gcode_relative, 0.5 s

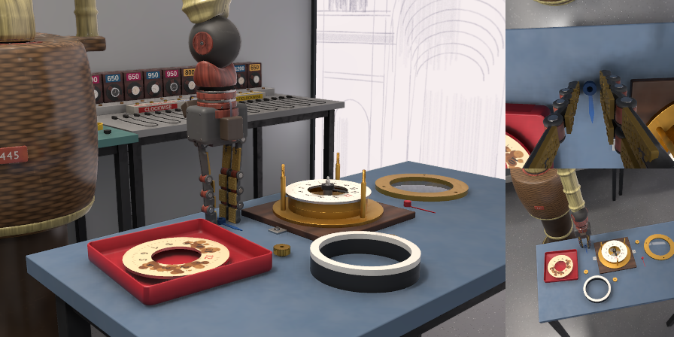R 403 310 20, 0 0 -100, -26 96 0, 26. Camera 1341 -67 334, -88 41 -23, 43 91 -1

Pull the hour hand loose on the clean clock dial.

G91 G1 X1.1 Y2.5 Z43.9 A-0.1 B0.1 C0.5 S33.4
